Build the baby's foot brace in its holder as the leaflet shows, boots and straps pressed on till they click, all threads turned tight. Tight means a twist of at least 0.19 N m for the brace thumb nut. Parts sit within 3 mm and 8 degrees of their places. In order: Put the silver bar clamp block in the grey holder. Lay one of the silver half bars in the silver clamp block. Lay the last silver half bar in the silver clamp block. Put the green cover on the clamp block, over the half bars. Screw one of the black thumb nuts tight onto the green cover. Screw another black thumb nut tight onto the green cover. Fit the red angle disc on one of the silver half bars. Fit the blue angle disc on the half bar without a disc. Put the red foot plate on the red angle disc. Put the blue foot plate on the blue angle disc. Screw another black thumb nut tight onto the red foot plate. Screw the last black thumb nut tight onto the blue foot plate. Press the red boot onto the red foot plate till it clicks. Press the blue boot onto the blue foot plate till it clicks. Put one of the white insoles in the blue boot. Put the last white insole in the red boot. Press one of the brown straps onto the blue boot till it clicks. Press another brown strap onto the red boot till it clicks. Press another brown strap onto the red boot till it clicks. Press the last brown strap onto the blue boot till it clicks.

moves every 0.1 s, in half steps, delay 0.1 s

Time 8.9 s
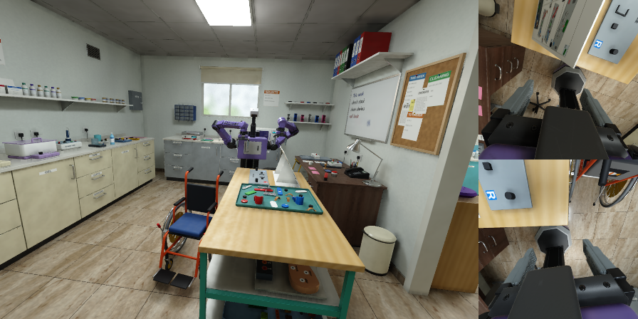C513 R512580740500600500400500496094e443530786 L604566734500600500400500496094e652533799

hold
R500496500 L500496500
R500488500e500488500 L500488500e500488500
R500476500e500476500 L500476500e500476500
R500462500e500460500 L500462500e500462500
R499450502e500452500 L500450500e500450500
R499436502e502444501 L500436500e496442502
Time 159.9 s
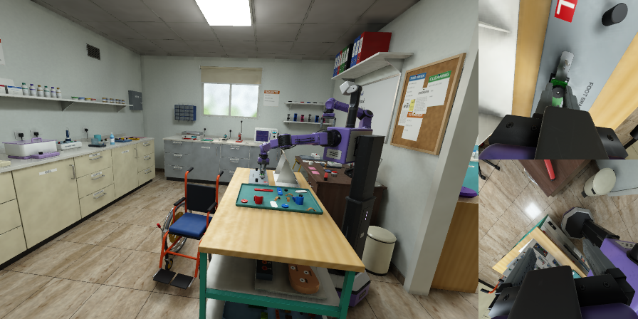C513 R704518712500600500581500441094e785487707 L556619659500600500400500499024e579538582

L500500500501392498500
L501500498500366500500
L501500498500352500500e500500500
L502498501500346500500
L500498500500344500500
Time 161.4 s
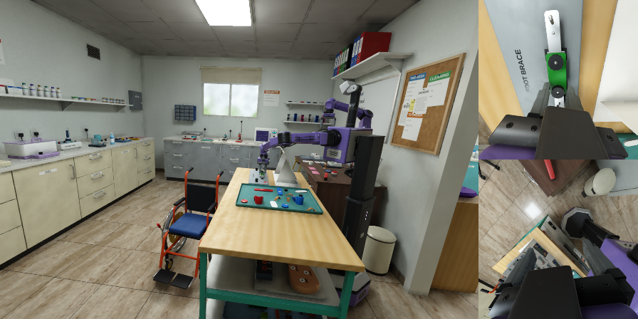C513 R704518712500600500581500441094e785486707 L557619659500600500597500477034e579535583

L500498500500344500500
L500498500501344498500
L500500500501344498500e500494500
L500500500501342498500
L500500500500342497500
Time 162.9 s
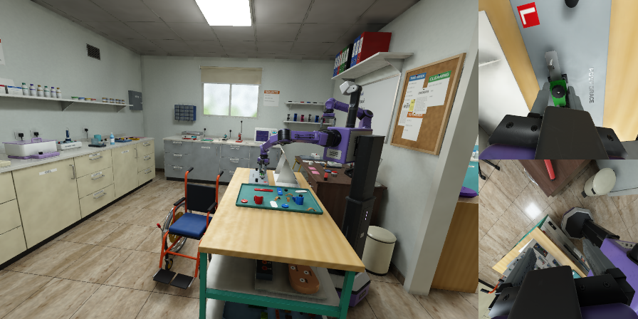C513 R704518712500600500581500441094e785486707 L557619659500600500410500543034e579530585

hold
hold
hold
L500500500500534500466
L500500500500570500500
L500500500500610500500
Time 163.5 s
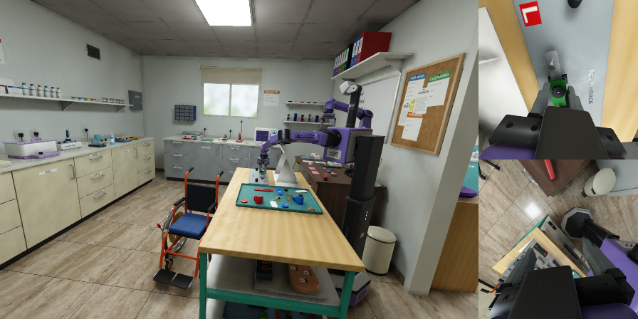C513 R704518712500600500581500441094e785486707 L557619659500600500410500544034e579530585

Re499500502 L500500500500634500500e500512494
L501500498500646500500
L501500498500652500500
L500500500500656500500
L500500500500656500500e502512494
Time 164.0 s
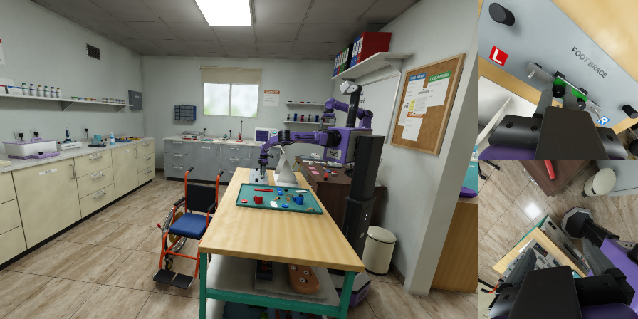C513 R704518712500600500581500441094e785487707 L557619659500600500474500597024e579532584

L500500500500658500500
L500500500500656500500
L500500500502656501500
L500500500502656501500
L500500500502658501500e501512496
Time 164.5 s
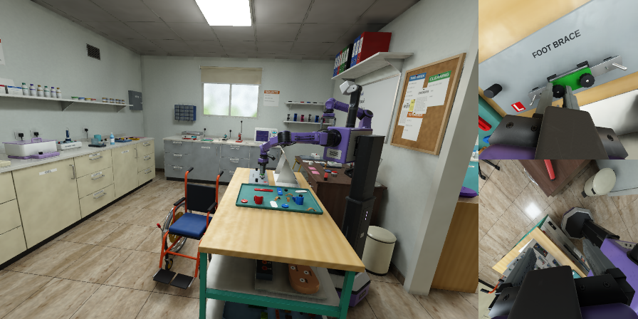C513 R704518712500600500581500441094e785486707 L557619659500600500579500561024e579534584

L500500500500658500500
L500500500500658500500
L500500500500656500500
L502500501502656501500e501508496
L503500500502656501500
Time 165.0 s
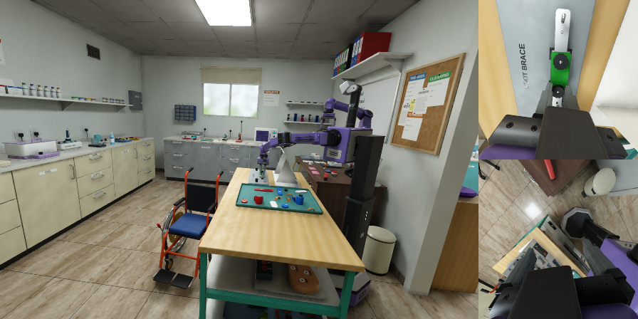C513 R704518712500600500581500441094e785486707 L556619659500600500592500460024e579535583

L503500500502658501500
L501500498500658500500e501508496
L501500498500658500500
L501500498500656500500
L501500498500656500500e502512494
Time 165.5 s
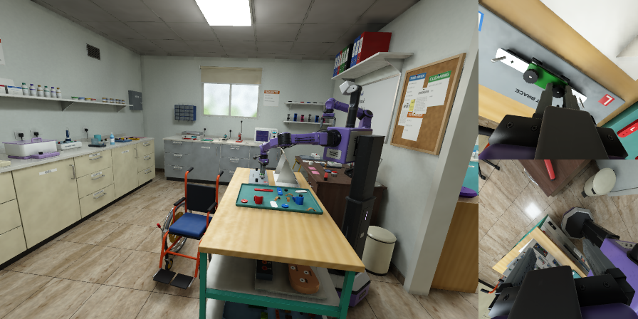C513 R704518712500600500581500441094e785487707 L556619659500600500519500402024e579536583

L501500498500656500500
L501500498500656500500
L501500498500658500500
L501500498503658500500
L501500498503650500500
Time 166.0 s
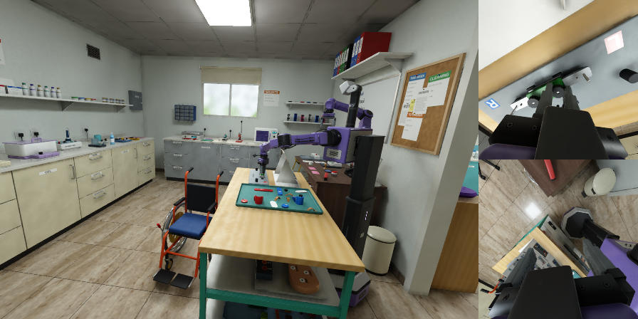C513 R704518712500600500581500441094e785486707 L556619659500600499424500435024e579538583

L501500498501608498500e501508496
L501500498500562500500
hold
hold
hold
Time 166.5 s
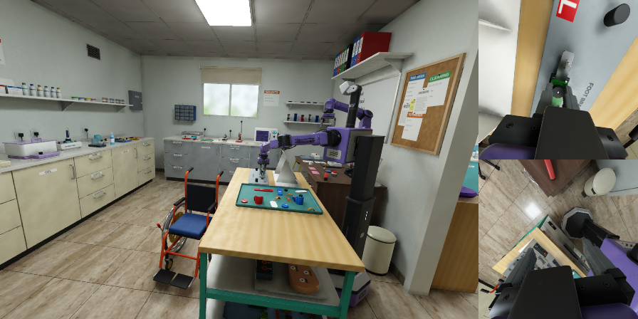C513 R704518712500600500581500441094e785487707 L557619659500600500400500499024e579539582

hold
L501500498500470500510
L501500498500436500500
L501498498501398498500
L500498500501374498500
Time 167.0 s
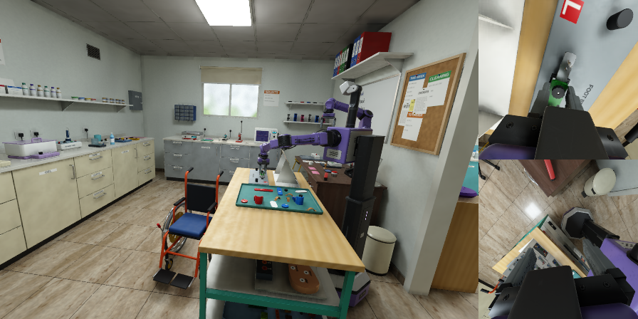C513 R704518712500600500581500441094e785487707 L557619659500600500401500488034e579539582

L500498500500360500500e500496500
L499500502498354499500
L500500500498352499500
L498500499500350500500
L500500500500350500500e500496500
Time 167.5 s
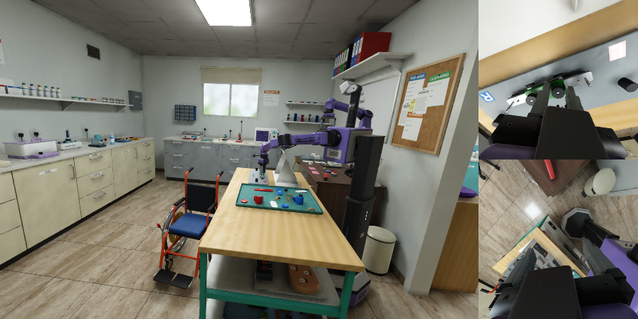C513 R704518712500600500581500441094e785487707 L557619659500600500449500414034e579537582

L500500500500352500500
L500500500500352500500
L500500500500352500500
L500498500501352498500e499494502
L500500500501352498500
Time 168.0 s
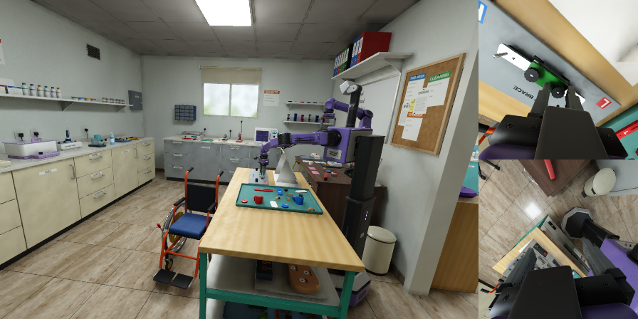C513 R704518712500600500581500441094e785486707 L556619659500600500546500411034e579536583

L500500500500352497500
L500500500498350499500e500496503
L500500500498350499500
L500500500498352499500
L500500500500352500500
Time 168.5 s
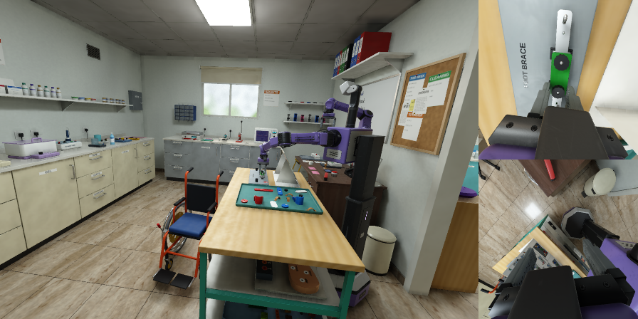C513 R704518712500600500581500441094e785487707 L556619659500600500600500493034e579535583

L500498500500352500500e500492500
L503498500500352500500
L502498501501358498500
L500500500501396498500
L500500500500440500500
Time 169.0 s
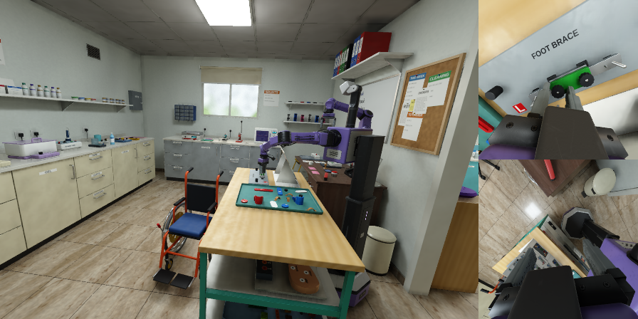C513 R704518712500600500581500441094e785487707 L557619659500600500560500580034e579533584

hold
hold
hold
hold
L500500500500532500467e501510498
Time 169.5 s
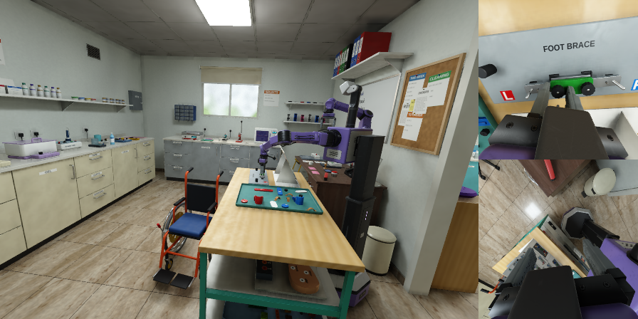C513 R704518712500600500581500441094e785487707 L557619659500600500537500593034e579532584

L500500500500568500500
L500500500500606500500
L500500500500632500500
L500500500500646500500e501508496
L500500500500652500500
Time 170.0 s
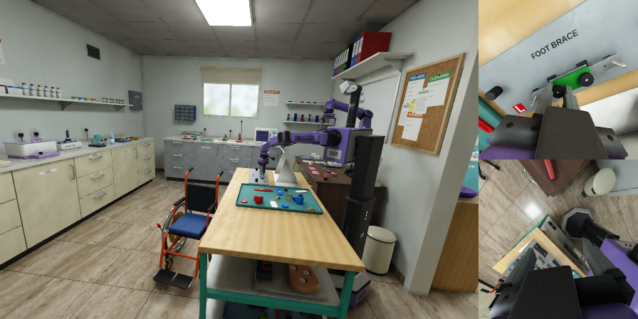C513 R704518712500600500581500441094e785486707 L557619659500600500574500567024e579533584

L500500500500652500500
L500500500502654501500
L500500500502654501500e501508496
L500500500502654501500
L500500500502654501500
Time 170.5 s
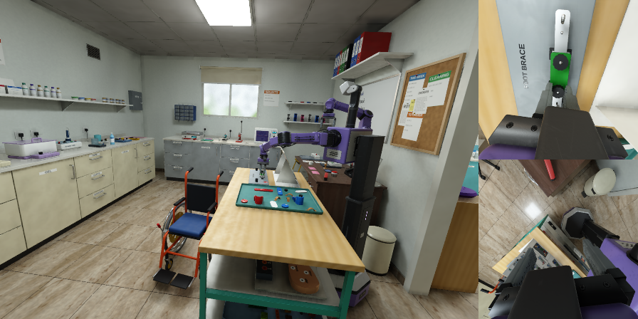C513 R704518712500600500581500441094e785487707 L556619659500600500595500470024e579535583

L500500500502654501500e501508496
L501500498502654501500
L501500498502654501500
L501500498502654501500e501510496
L500500500500646500500
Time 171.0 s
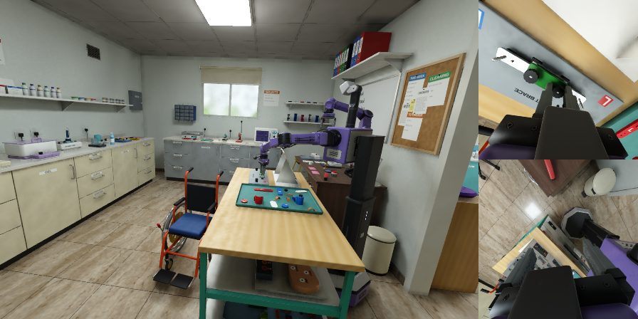C513 R704518712500600500581500441094e785487707 L557619659500600500522500402024e579536583

L500500500500608500500
hold
L500500500502526501500
hold
hold
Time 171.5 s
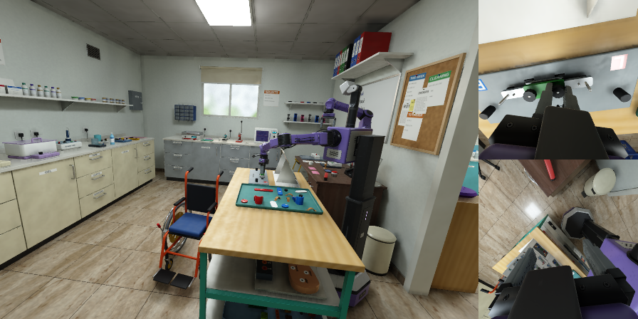C513 R704518712500600500581500441094e785487707 L557619659500600500456500410024e579537583

hold
hold
L500500500501468498510
L500500500501434498509
L500500500501398498500e501502496
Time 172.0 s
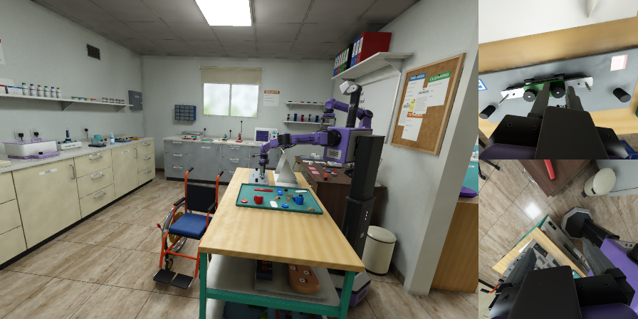C513 R704518712500600500581500441094e785487707 L557619659500600500461500408033e579537583

L500500500500374500500
L500500500500360500500
L500500500500354500500
L502500501500352500500
L502498501500352500500e500496500
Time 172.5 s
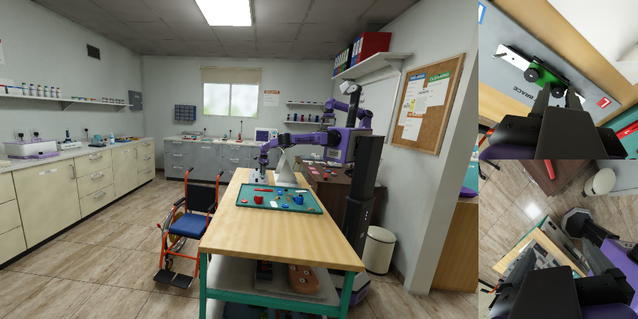C513 R704518712500600500581500441094e785487707 L556619659500600500545500411033e579536583

L500498500500352500500
L501500498498360499500
L500500500500398497500
L500500500501440498500
hold
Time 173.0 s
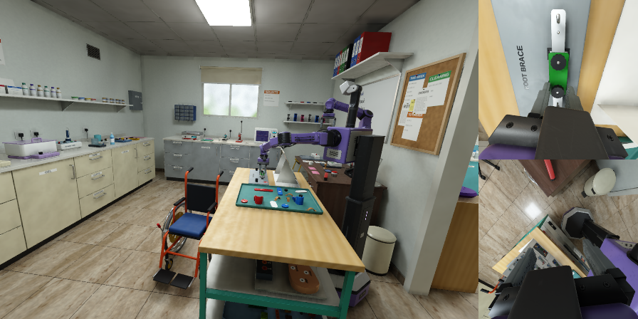C513 R704518712500600500581500441094e785487707 L557619659500600500598500480033e579535583

hold
hold
hold
L500500500499532502467
L500500500499566502500
L500500500499604502500
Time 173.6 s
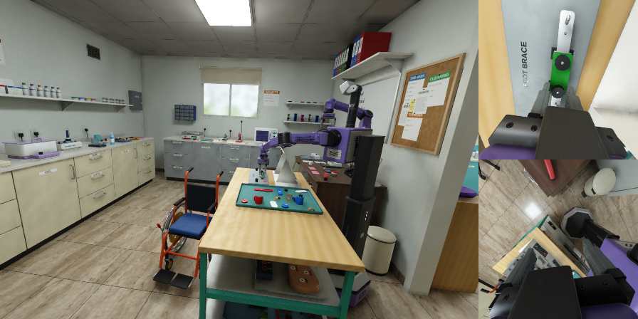C513 R704518712500600500581500441094e785487707 L557619659500600501599500484033e579535583

L500500500500626500500e501512498
L500500500500640500500
L501500498500644500500
L501500498500648500500
L501500498500648500500
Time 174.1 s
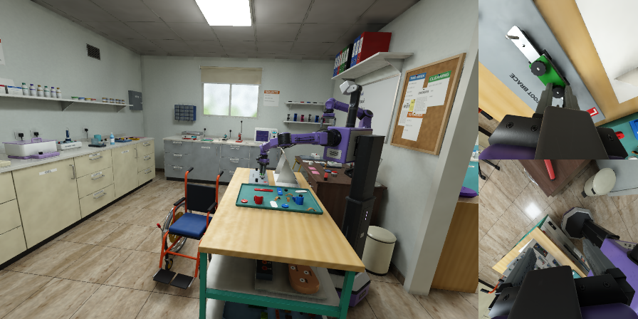C513 R704518712500600500581500441094e785486707 L557619659500600500556500417024e579536583

L500500500500648500500e501506496
L500500500500640500500
L500500500500604500500
hold
hold
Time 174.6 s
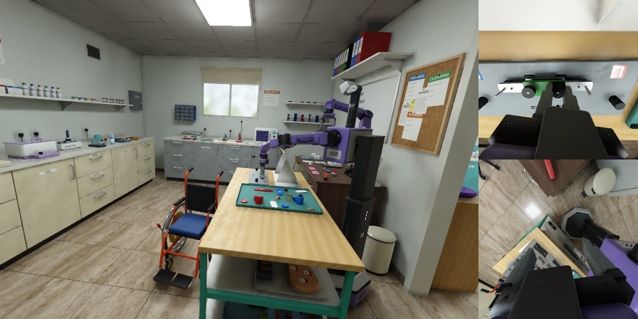C513 R704518712500600500581500441094e785487707 L557619659500600500465500406024e579537583

L500500500500508500500
hold
hold
hold
L500500500500468500510
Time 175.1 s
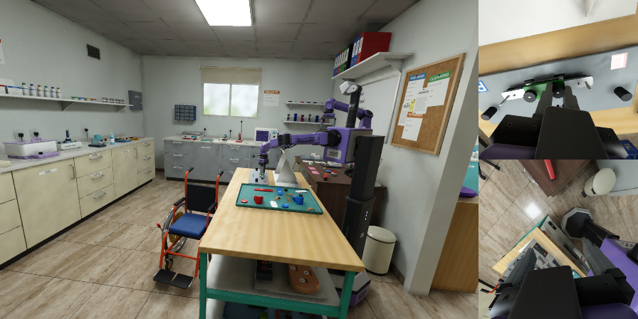C513 R704518712500600500581500441094e785487707 L557619659500600500455500411024e579537583

L500500500500434500500
L500500500500396500500e500500500
L502498501500374500500
L501500498500362500500
L500498500500356500500
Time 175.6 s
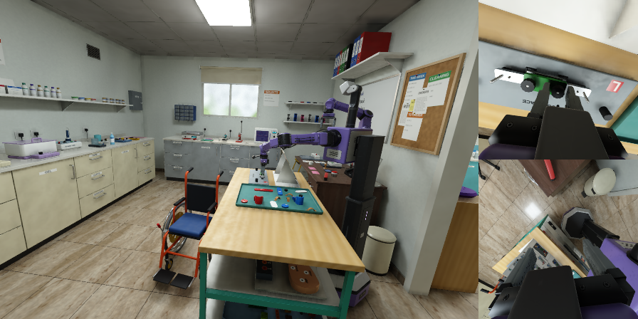C513 R704518712500600500581500441094e785487707 L557619659500600500507500400034e579537583

L500500500500352500500e500496500
L500500500500352500500
L501500498498352499500
L500500500498360499500
L500498500500396500500
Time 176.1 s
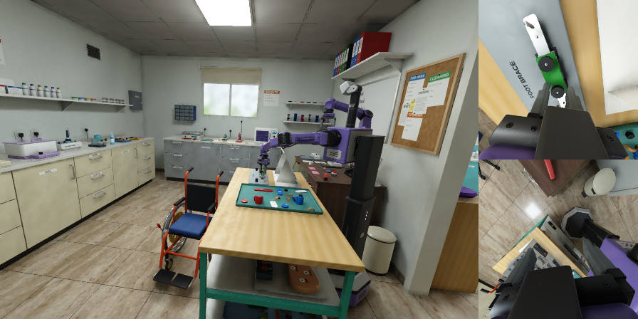C513 R704518712500600500581500441094e785487707 L557619659500600500588500452034e579536583

L500500500500440500500
hold
hold
hold
hold
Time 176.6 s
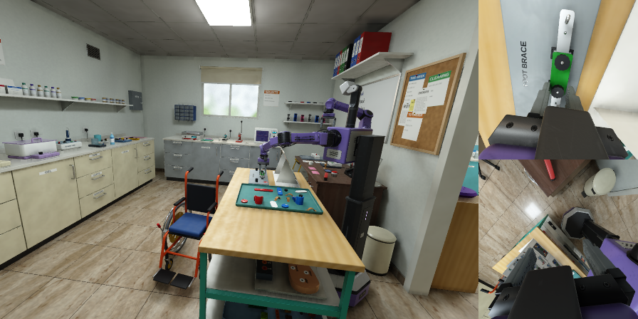C513 R704518712500600500581500441094e785487707 L557619659500600500599500486034e579534583

L500500500500532500466
L500500500500564500500e501512498
L500500500500602500500
L500500500500626500500
L500500500500640500500
L500500500502646501500
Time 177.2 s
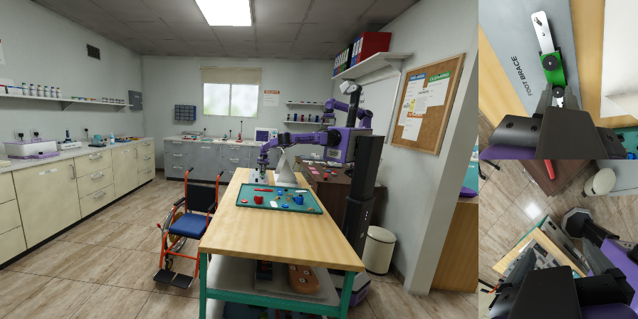C513 R704518712500600500581500441094e785486707 L557619659500600500584500445024e579536583

L500500500502648501500e500506497
L500500500502648501500
L500500500500648500500
L500500500501640498500e502512494
L500500500501604498500
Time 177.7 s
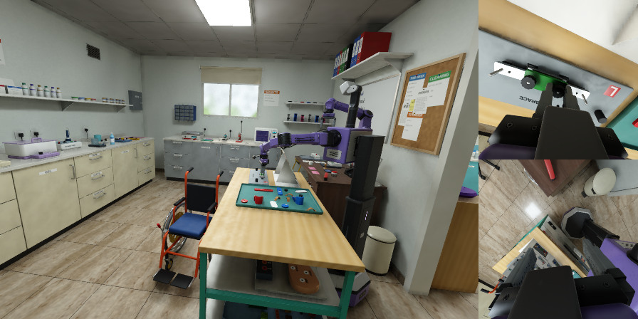C513 R704518712500600500581500441094e785487707 L556619659500600499499499400024e579536583

L501500498503560500500
hold
hold
hold
hold
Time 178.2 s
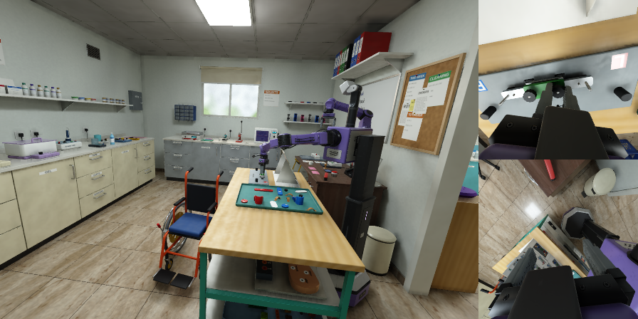C513 R704518712500600500581500441094e785486707 L556619659500600500455500411024e579538582

L503500500500528500500
L503500500500556500500
L503500500500590500500
L501500498501610498500
L501500498501622498500
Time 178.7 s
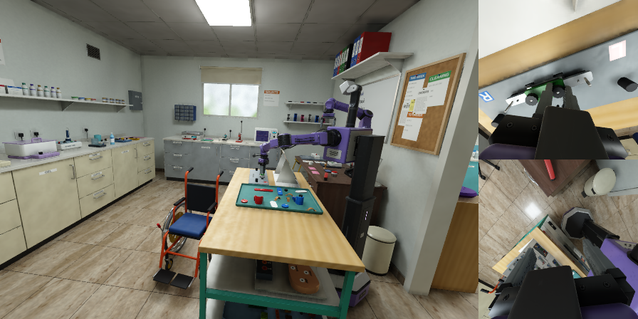C513 R704518712500600500581500441094e785486707 L556619659499600500436500423024e579538582

L501500498501620498500e501508496
L501500498500590500500
hold
L502500501500522500500
R502500501 L502500504
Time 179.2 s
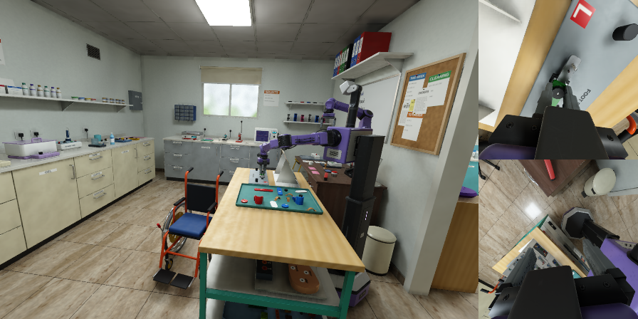C513 R704518712500600500581500441094e785486707 L556619659500600500402500480024e579539582

hold
hold
L503500503500502500530
hold
hold
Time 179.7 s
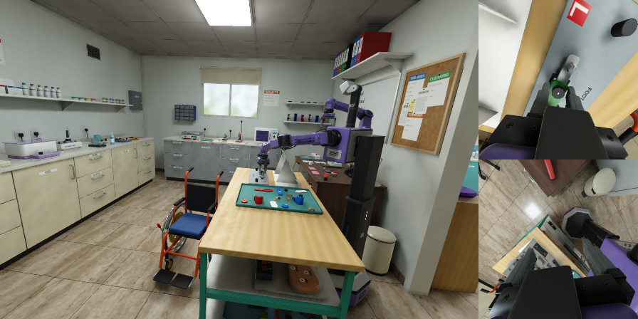C513 R704518712500600500581500441094e785486707 L557619659500600500401500483054e579539582

R500500500 L498500499
L498488499
L498468499
L494454479500488500500
L482448445503466500500
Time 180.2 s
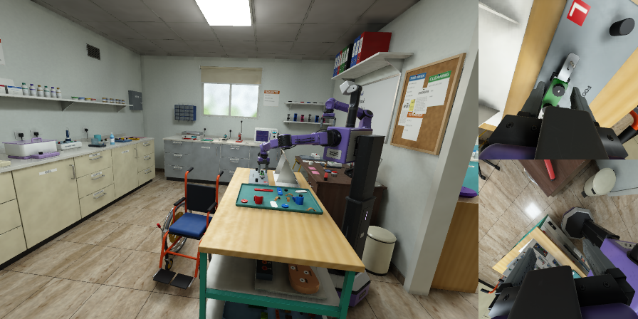C513 R704518712500600500581500441094e785486707 L557617659500600500401500484054e579538582

L469458404503440500500
L456472370504422501500
L451488352504412501500
L449498345503410503500
L449502345503410503500
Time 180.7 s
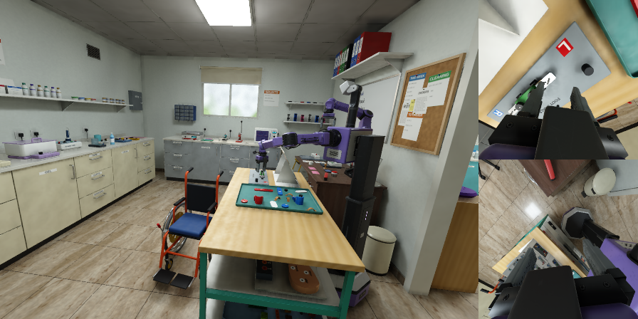C513 R704518712500600500581500441094e785486707 L548610635498600503421500438054e585533561

L449504345503414503500
L449502345503420505500
L448504342502426504500
L447504341500432506500
Re501500498 L447504341500436506500e550484442
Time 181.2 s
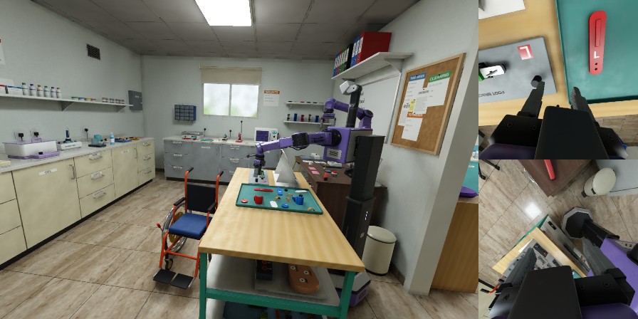C513 R704518712500600500581500441094e785486707 L538611605494600503465501406054e595531543

L447504341500444506500e543486453
L448504342500450506500e540486460
L447502341500456506500e533492468
L448504339499462507500e528496474
L448504339499466507500e523498480
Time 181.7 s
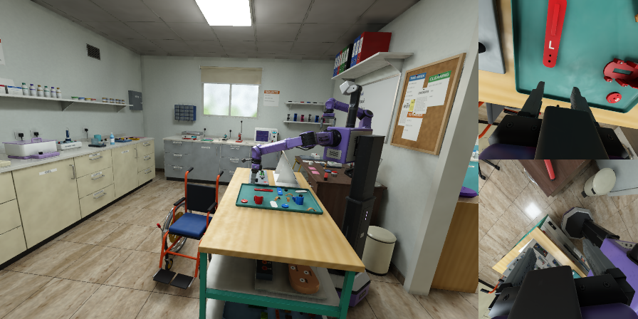C513 R704518712500600500581500441094e785486707 L529612577490600501496500400054e602529536

L450504341499470507500
L450504343499474507500
L450506349498478506500
L456510367498484506500
L465514396499488504500
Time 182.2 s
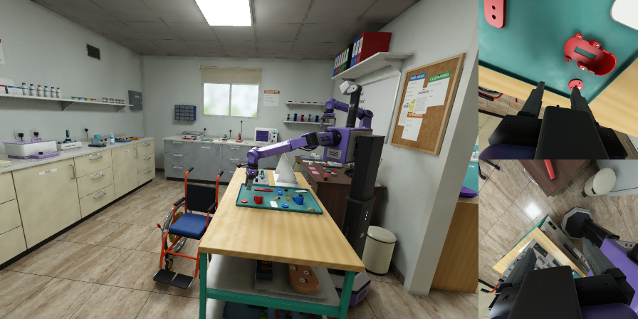C513 R704518712500600500581500441094e785486707 L518613543486599498517500401054e604530534

L476514432
L486510464
hold
L498500496
hold
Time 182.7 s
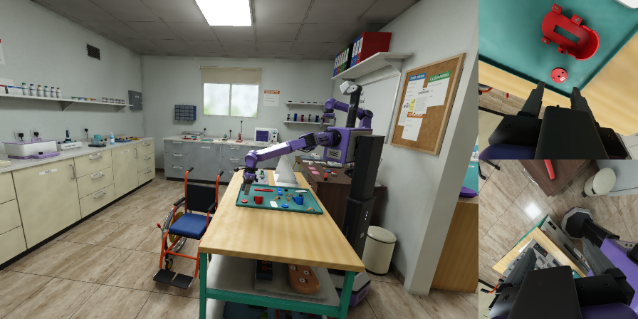C513 R704518712500600500581500441094e785486707 L515615534485599498520501402054e602532536

hold
L502522501501498490500
L503542503503498481500
L503556503504498474500
L500556503504498474500
L497546503
